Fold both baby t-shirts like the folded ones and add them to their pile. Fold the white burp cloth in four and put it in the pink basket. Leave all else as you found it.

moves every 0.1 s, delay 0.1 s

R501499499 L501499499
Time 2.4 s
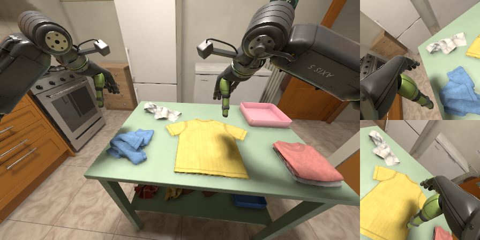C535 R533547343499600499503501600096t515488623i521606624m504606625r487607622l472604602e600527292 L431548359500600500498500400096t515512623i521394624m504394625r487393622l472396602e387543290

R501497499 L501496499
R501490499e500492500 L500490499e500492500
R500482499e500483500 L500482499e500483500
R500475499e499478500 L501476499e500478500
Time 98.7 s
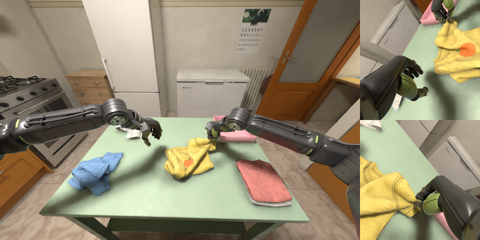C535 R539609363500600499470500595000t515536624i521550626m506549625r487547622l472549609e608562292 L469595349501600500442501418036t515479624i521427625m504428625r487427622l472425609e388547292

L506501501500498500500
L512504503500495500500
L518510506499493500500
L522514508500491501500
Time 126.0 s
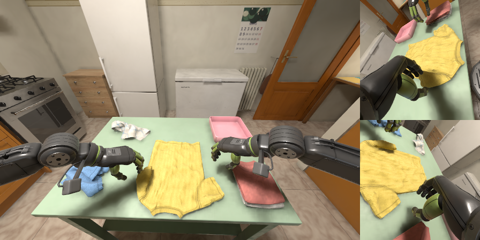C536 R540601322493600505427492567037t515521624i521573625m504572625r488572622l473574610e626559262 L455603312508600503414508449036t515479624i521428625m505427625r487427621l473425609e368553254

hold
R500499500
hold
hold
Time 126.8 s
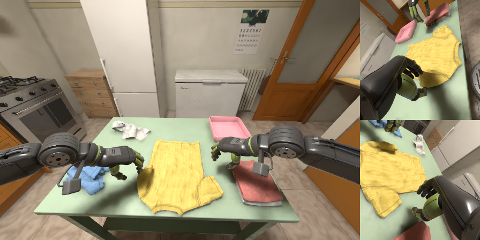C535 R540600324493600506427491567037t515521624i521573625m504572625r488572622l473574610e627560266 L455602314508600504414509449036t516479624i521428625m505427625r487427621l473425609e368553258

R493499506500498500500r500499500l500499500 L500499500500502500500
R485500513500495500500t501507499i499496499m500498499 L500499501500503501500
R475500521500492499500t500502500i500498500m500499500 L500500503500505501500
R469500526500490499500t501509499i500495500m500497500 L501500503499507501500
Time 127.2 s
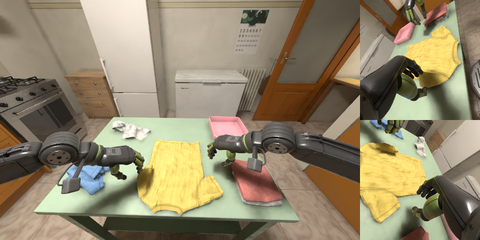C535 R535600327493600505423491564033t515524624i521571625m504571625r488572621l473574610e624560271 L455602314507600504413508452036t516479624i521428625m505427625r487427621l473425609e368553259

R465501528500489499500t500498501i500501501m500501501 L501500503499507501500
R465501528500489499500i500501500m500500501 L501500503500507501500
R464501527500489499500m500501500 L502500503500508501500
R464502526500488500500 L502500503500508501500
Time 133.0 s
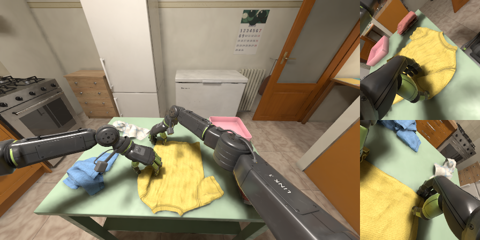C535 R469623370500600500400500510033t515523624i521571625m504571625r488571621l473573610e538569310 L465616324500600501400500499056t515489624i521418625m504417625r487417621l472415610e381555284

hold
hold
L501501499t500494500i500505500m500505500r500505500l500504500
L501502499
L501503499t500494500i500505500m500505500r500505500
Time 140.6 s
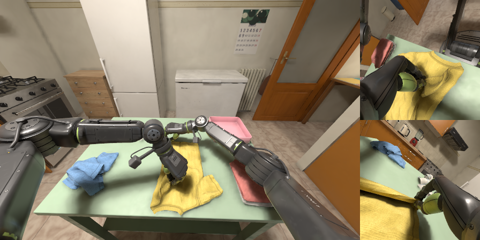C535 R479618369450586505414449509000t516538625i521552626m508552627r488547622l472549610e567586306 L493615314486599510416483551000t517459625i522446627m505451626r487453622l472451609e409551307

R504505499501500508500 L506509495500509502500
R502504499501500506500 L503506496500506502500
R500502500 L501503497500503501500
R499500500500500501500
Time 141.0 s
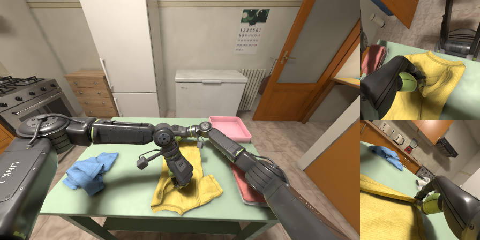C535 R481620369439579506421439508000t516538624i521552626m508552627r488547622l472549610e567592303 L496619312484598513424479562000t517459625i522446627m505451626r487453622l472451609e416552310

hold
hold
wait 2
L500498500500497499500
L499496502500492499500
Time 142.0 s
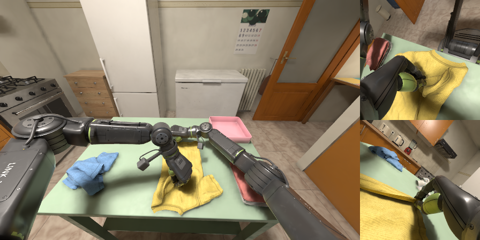C535 R481620369438579506422438508000t516538624i521552626m508552627r488547622l472549610e567593303 L495618314484598510415481549000t517459625i522446627m505451626r487453622l472451609e413551309

R500498500 L498496506499483498500
L498496506500483498500e491493495
L499496505500483498500
R500498499 L499497505500482498500
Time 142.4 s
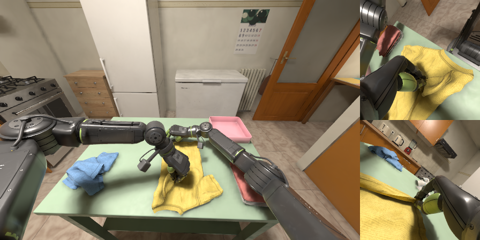C535 R481620369439579506422438508000t516538624i521552626m508552627r488547622l472549610e567592303 L495616317485599505405484527000t517459625i522446627m505451626r487453622l472451609e409550307

L499498505500483498500
R501498500 L500498504500483498500
L500499503500483498500
L500499503501483497500
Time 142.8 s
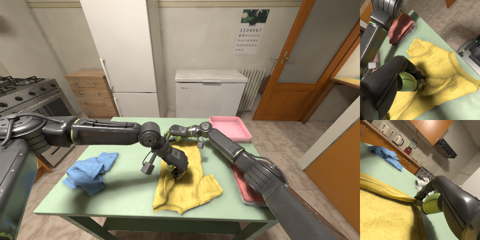C535 R481620370439579506422438508000t516538624i521552626m508552627r488547622l472549610e566592303 L494615319487599500401487502000t517459625i522446627m505451626r487453622l472451609e406548305

L500499503501483497500e494494496
L500499503501483498500
R501499499 L500500503502483498500
L500500502502483497500
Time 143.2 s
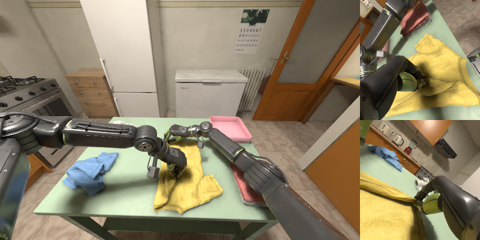C535 R481620370439579506422438508000t516538624i521552626m508552627r488547622l472549610e566592303 L494615321491600499403491477000t517459625i522446627m505451626r487453622l472451609e404546304

L500500502501483497500
R501499499 L499501502501483498500
L499502502501483498500
L500501502501483497500e499505500
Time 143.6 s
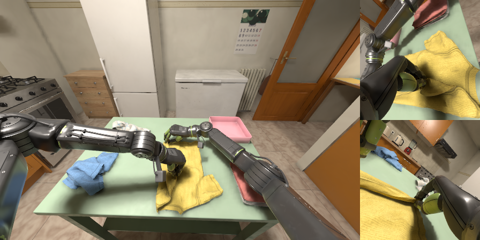C535 R481620370439579506422438508000t516538624i521552626m508552627r488547622l472549610e566592303 L494616322495600499412495453000t517459625i522446627m505451626r487453622l472451609e402547303

L500502501501483497500
L500502501501484498500
L501502500501486498500
L501501500501490499500
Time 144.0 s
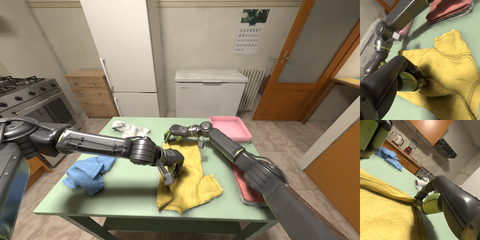C535 R481620370439579506422438508000t516538624i521552626m508552627r488547622l472549610e567592303 L494617323499600499426499433000t517459625i522446627m505451626r487453622l472451609e402550303

hold
L500499499500498500500
hold
hold
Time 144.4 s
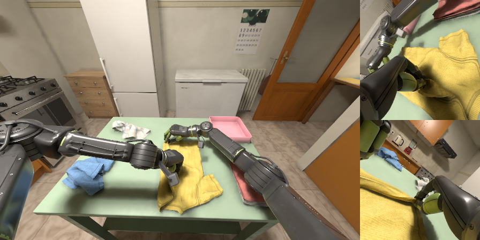C535 R481620370439579506422438508000t516538624i521552626m508552627r488547622l472549610e567592303 L494618324500600500432500426000t517459625i522446627m505451626r487453622l472451609e403551304

hold
hold
L500500499
hold
R500499500
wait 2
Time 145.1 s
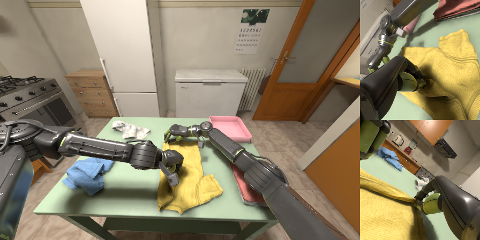C535 R481620370439579506422438508000t516538624i521552626m508552627r488547622l472549610e566592303 L494618324500600500433500426000t517459625i522446627m505451626r487453622l472451609e403552304

hold
R502498499t504538479i497477489m497486493r500501500l500501500 L501499500t504460477i497524488m500512493r500499500l500499500
R504497499t502522490i499493497m496495496r499509501l499507501 Lt501477488i498510495m500500496r499491501l498493501
R504497499t499497498i500509499m496510498r500515501l498518501 L502499499t499505498i499493499m499489499r499483501l499484501
R504497499t499484500i499518499m495520500r500519500l500523500 Lt497519499i499484499m498480499r500475501l500478500
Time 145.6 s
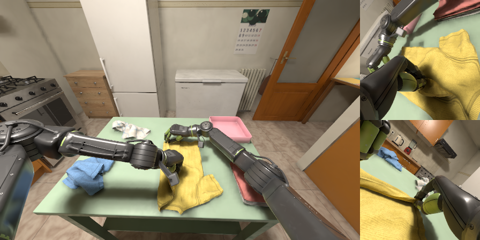C535 R482619370439579506422438508000t516538624i522553626m509553627r488549622l472550610e567592303 L494618324500600500433500426000t518458625i522444627m506450626r487451622l472449609e403552304

R504497498t499480501i499515498m498518499r501513499l501519499 L502499499t497523500i499483499m499481500r501483500
R504497499i499514500r500509499l502509499 Li500488499m499485500r501491499
R504497499t500495500i500505500m500503499r500507500l501503499 L502499499t500507500i500497499m500495500l501496500
R504497499 L502499499t500501500i500501500l501498500
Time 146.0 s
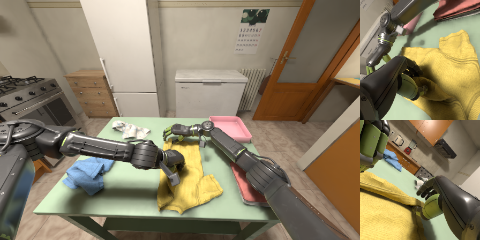C535 R483619370439579506422438508034t515522624i521570625m504572625r488567622l472573610e568592303 L494618324500600500433500426033t515477624i521428625m504430625r487428622l472428609e403552304

R504497499m500499500 L505499497500501500500
R504498499i500499500 L510499495500502500500
R506497499 L516499494500503500500
R508496499e506496500 L519499493501504500500
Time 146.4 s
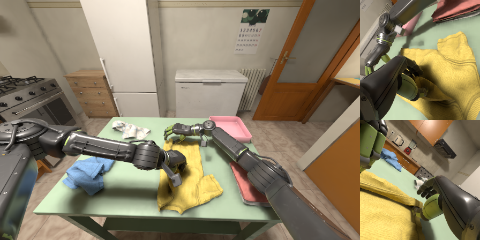C535 R485618370439579506422438508035t515522624i521572625m504572625r488572622l472574609e569592303 L497618323500600499432500427035t515478624i521429625m504428625r487428622l473426609e405552305

R509495499 L521499492501505500500
R511494499 L521498492500505500500
R514492499500501499500 L516497494500506500500e513494506
R517490500500501497500 L509496496500507500500e506493502
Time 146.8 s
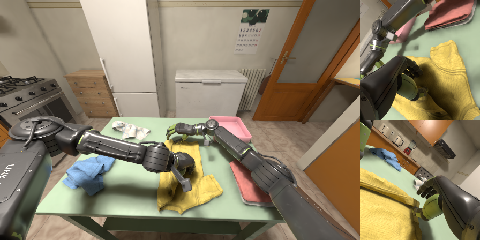C535 R489617370439579506422438508034t515522624i521571625m504571625r488572622l472574609e572591302 L505618320500600500427500432035t515478624i521429625m504428625r487428622l473426609e412553309

R518488499499502495500e517489500 L504494498500507500500
R518488497499503493500 L501492498500506500500
R518484497499503493500 L500489500501505500500
R518489496499502493500 L499490499500505500500
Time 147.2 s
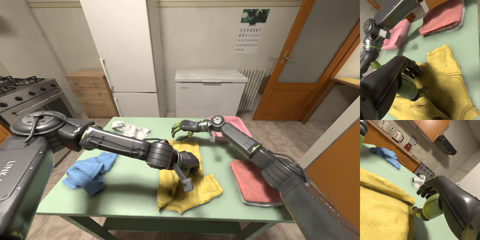C535 R496612370444583507418444511034t515522624i521571625m504571625r488572622l472574609e580587302 L508616319500600500420500440035t515478624i521429625m504428625r487428622l473426609e414549309

R518486497499502493500 L499487500500505499500
R517486496499502494500 L499486501500504500500
R517486496499502494500 L499486501500504500500
R517486496499502495500 L499485501500504500500
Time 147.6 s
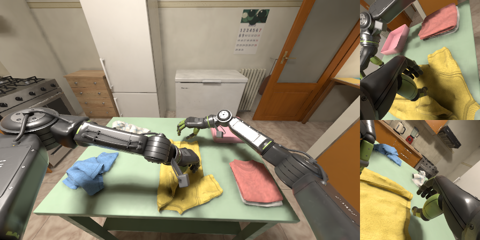C535 R505608369453588507413453515034t515522624i521571625m504571625r488572622l472574609e587581301 L507611320500600500416500445035t515478624i521429625m504428625r487428622l473426609e412546308

R517486496499502495500 L498485501500504500500
R517486495499502495500 L498485501500504500500
R517486495499502495500 L498485502500503500500
R516486495499502495500 L498484502500503500500
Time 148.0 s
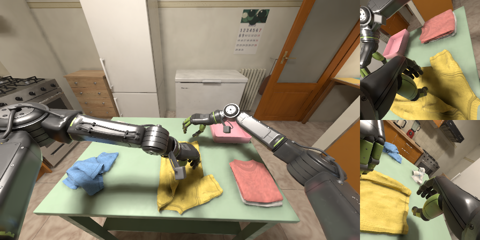C535 R512602368461592508410460518034t515522624i521571625m504571625r488572622l472574609e593576299 L507605320500600500413500450035t515478624i521429625m504428625r487428622l473426609e411542307

R513488496500501496500e509487498 L499487501500503500500
R509491497500501497500 L499491501
R504495498 L499494500
hold
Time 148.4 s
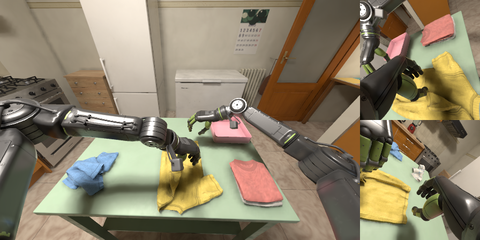C535 R518598367466594508408465520034t515522624i521571625m504571625r488572622l472574609e598571298 L506600322500600500411500454035t515478624i521429625m504428625r487428622l473426609e410539306

hold
hold
R500499499
hold
L499500499
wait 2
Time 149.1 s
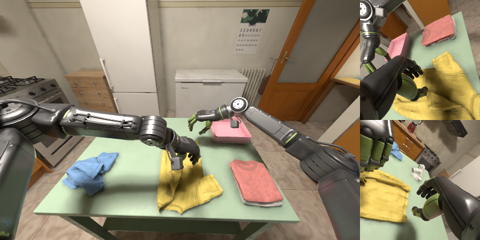C535 R519597366466594508408466521034t515522624i521571625m504571625r488572622l472574609e598570298 L506599322500600500411500454035t515478624i521429625m504428625r487428622l473426609e409539306

hold
L494500499500503500500
L487502499500506500500
L480505500500509500500e482505491
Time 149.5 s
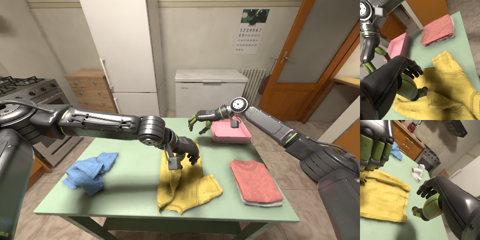C535 R519597366466594508408466521034t515522624i521571625m504571625r488572622l472574609e598571298 L504600322500600500410500456035t515478624i521429625m504428625r487428622l473426609e408539305

L476507500500511500500e479508489
L475511500500513500500e477511488
L477514500500515500500
L481517500500516500500
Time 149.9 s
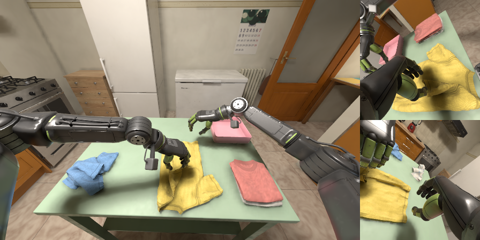C535 R519597366466594508408466521034t515522624i521571625m504571625r488572622l472574609e598571298 L495604322500600500404500472035t515478624i521429625m504428625r487428622l473426609e400543301

L487519500500515500500
L493523499500511500500
L497525499500506501500
L499521499
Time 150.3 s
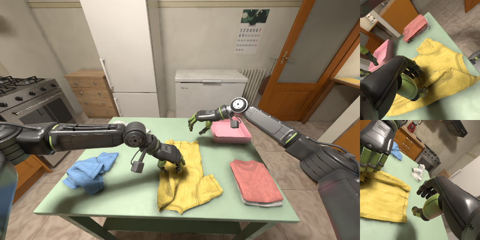C535 R519597366467594508408466521034t515522624i521571625m504571625r488572622l472574609e598571298 L490613322500600500400500491035t515478624i521429625m504428625r487428622l473426609e396550299

L499515499500501500500
L499508498
hold
L500499499
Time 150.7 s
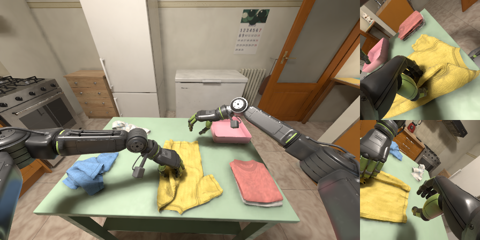C535 R519597366467594508408466521034t515522624i521571625m504571625r488572622l472574609e598571298 L490619322500600500400500492035t515478624i521429625m504428625r487428622l473426609e396554300

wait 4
L501498500
hold
hold
hold
Lt500496500i500505500m500505500r500505500l500505500
hold
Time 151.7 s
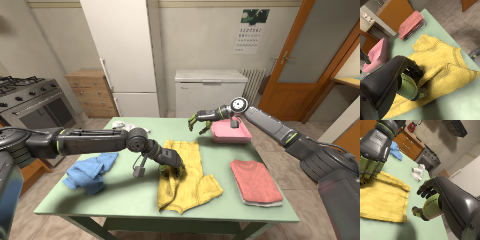C535 R519597366467594508408466521034t515522624i521571625m504571625r488572622l472574609e598571298 L490619322500600500400500492034t515478624i521429625m504429625r487428622l473426609e397554300

Lt500496500i500505500m500505500r500505500
Lt500497500i500505500m500505500r500505500l500505500
Lt500497500i500505500m500505500r500505500l500505500
Lt500497500i500505500m500505500r500505500l500505500
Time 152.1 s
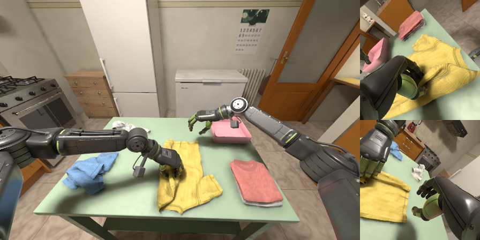C535 R519597366467594508408466521034t515522624i521571625m504571625r488572622l472574609e598571298 L490619322500600500400500492023t515474624i521435625m504435625r487435622l472433609e397554300

Lt500497500i500505500m500505500r500505500l500506500
Lt500497500i500505500m500505500r500505500l500506500
Lt500496500i500505500m500505500r500505500l500506500
Lt500501500i500506500m500505500r500506500l500506500
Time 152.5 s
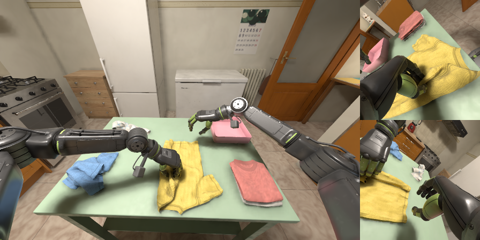C535 R519597366467594508408466521034t515522624i521571625m504571625r488572622l472574609e598571298 L490619322500600500400500492014t515470624i521442626m504442625r487441622l472440610e397554300

Li500506500m500505500r500506500l500506500
Li500506500m500505500r500506500l500506500
Li500506499m500505500r500506500l501506500
Li500506499m500505500r500506500l501505500
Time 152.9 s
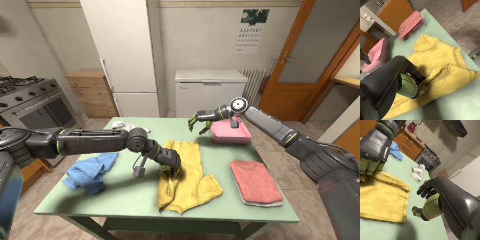C535 R519597366467594508408466521034t515522624i521571625m504571625r488572622l472574609e598571298 L490619322500600500400500492009t515471624i521448626m504448625r487448622l472447610e397554300

Lm500505500
Lt501484496i499508497m500503498
Lt503468488i498515493m501507495
Lt505459480i498520489m501509494
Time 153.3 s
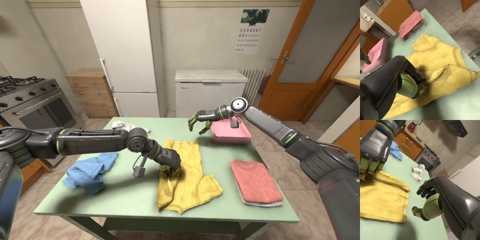C535 R519597366467594508408466521034t515522624i521571625m504571625r488572622l472574609e598571298 L490619322500600500400500492000t515468624i520454624m504453624r487453622l473451610e397554300

hold
Lt505462480m500508496
Lt505462480i497522488m500509496
Lt505462480
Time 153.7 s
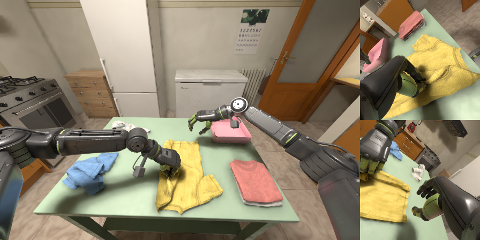C535 R519597366467594508408466521034t515522624i521571625m504571625r488572622l472574609e598571298 L490619322500600500400500492000t515465623i521452625m506454624r487453622l473451610e397554300

Lm499510495
Lt505461479
Lm500510494
hold
hold
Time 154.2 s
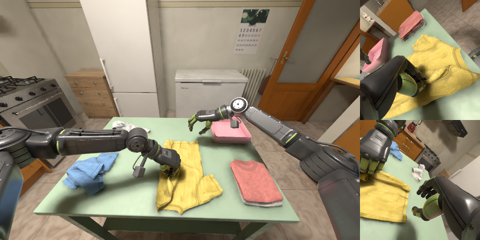C535 R519597366467594508408466521034t515522624i521571625m504571625r488572622l472574609e598571298 L490619322500600500400500492000t515464623i521452625m504455624r487453622l473451610e397554300

hold
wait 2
L499495497e499496499
L497490495e496491497
L494485493
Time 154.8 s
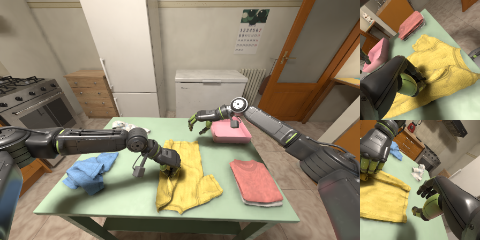C535 R519597366467594508408466521034t515522624i521571625m504571625r488572622l472574609e598570298 L490618322500600500400500492000t515464623i521451625m504455624r487453622l473451610e396553300

L493481492
L490482491
L488483490
L486485489501500498500
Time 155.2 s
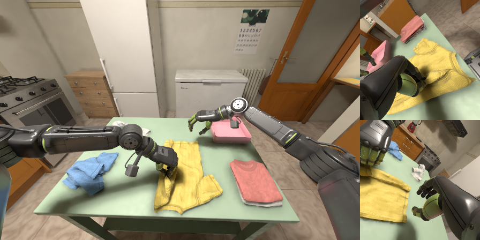C535 R519598366466594508408466521034t515522624i521571625m504571625r488572622l472574609e598571298 L487612319500600500400500492000t515464623i521451625m504455624r487453622l473451610e393550296

L484487489501499496500
L482490489500498495500
L481491489500498495500
L481493489500498496500
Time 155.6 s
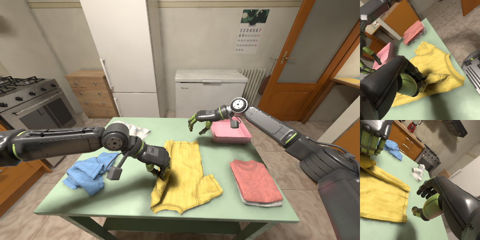C535 R519598366466594508408466521034t515522624i521571625m504571625r488572622l472574609e598571298 L480606315505600501401505490000t515464623i521451625m504455624r487453622l473451610e384550288

L481494489500499496500
L480496490500499496500
L479497491501498495500
L479499491501499496500
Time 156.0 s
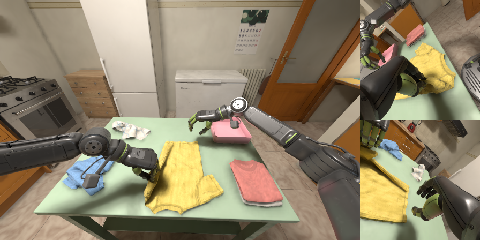C535 R519598367466594508408466521034t515522624i521571625m504571625r488572622l472574609e598571298 L472604311511599502401511488000t515463623i521451625m504455624r487453622l473451610e376552276

L479501492500500496500
L479503493500500496500
L480505494500500497500
L484505496500500498500
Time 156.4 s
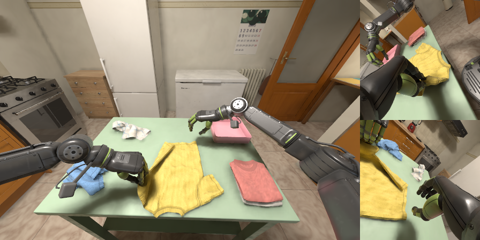C535 R519598367467594508408466521034t515522624i521571625m504571625r488572622l472574609e598571298 L463605308518598503402518487000t515463623i521451625m504455624r487453622l473451610e370555263

L489504497500500498500
L494502498
hold
hold
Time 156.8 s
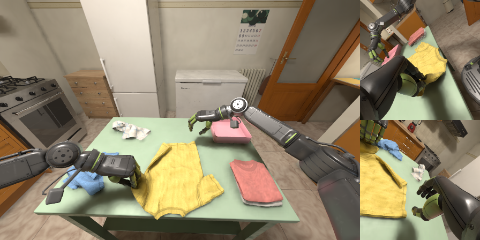C535 R519598367467594508408466521034t515522624i521571625m504571625r488572622l472574609e598571298 L458607307521598503403521487000t515463623i521451625m504455624r487453622l473451610e368556257

hold
hold
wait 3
L505497500500501502500
L511495501500503504500
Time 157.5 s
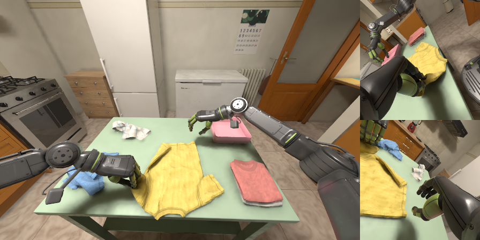C535 R519598367467594508408466521034t515522624i521571625m504571625r488572622l472574609e598571298 L458607307520598503403521487000t515463623i521451625m504455624r487453622l473451610e368556257

L517494502500505507500
Re500500500 L521494503500506509500e514489537
L524494503499506510500
L524496503499507510500
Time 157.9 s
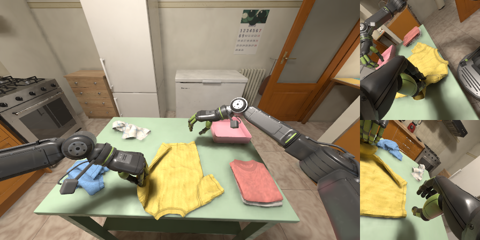C535 R519598367467594508408466521034t515522624i521571625m504571625r488572622l472574609e598571298 L465605308510599501401510495000t515463623i521451625m504455624r487453622l473451610e372554268

L525498502500507509500
L524501501501507508500
L523503501502508508500
L523504501501508508500
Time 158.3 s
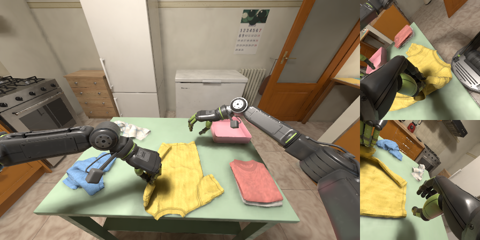C535 R519597367467594508408466521034t515522624i521571625m504571625r488572622l472574609e598571298 L474605309496600501400496505000t515463623i521451625m504455624r487453622l473451610e381549284

L523506501501508509500e532489531
L523507501501508509500
L522508500502508508500
L521510500502507507500
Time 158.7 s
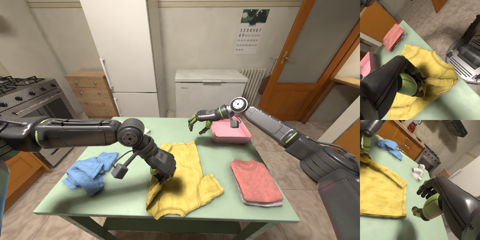C535 R519597366467594508408466521034t515522624i521571625m504571625r488572622l472574609e598570298 L484607310484599503403483517000t515462623i522451625m504455624r487453622l473451610e395545298

L519512500502506507500
L518514500502507507500
L516515500502507507500
L515515500502506506500t506464480
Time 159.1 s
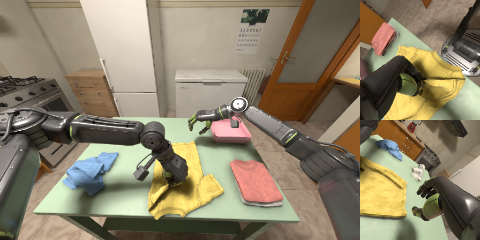C535 R519597366467594508408466521034t515522624i521571625m504571625r488572622l472574609e598570298 L492613311473596508408472527000t514462623i522451625m504455624r487453622l473451610e409544307

L512513499502504505500
L507509499501503503500
L503504499501502501500
hold
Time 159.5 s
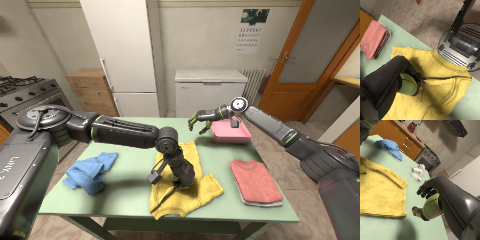C535 R519597366466594508408466521034t515522624i521571625m504571625r488572622l472574609e598570298 L496618311468594511411466531000t514461623i522451625m504454624r487453622l473451610e418546311

hold
L499499499500500500500
hold
L500499499
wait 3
